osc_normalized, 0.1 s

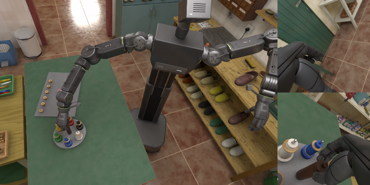R 498 -541 119, -2 -1 -100, 100 5 -2, 21, tips 12 19 105, 20 52 106, 6 54 106, -8 34 55, -18 33 50. L 393 411 443, 0 0 -100, -100 0 0, 81, tips 13 10 103, 18 -89 104, 3 -90 105, -11 -90 102, -24 -88 86. Base. Camera 920 -146 1156, -61 -1 -79, -18 98 12

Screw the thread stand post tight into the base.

[0.005, -0.001, -0.002, -0.001, 0.003, -0.243, 0.90, 0.001, 0.010, -0.001, -0.004, -0.010, -0.001, -0.005, -0.007, -0.003, 0.000, 0.000, 0.000, 0.000, 0.000, 0.000, 0.002, 0.000, 0.000, 0.000, 0.000, 0.000, -1.00, 0.000, 0.000, 0.000, 0.000, 0.000, 0.000, 0.000, 0.000, 0.000, 0.000, 0.000, 0.000, 0.000, 0.000, 0.000, 0.000, 0.000, 0.000]
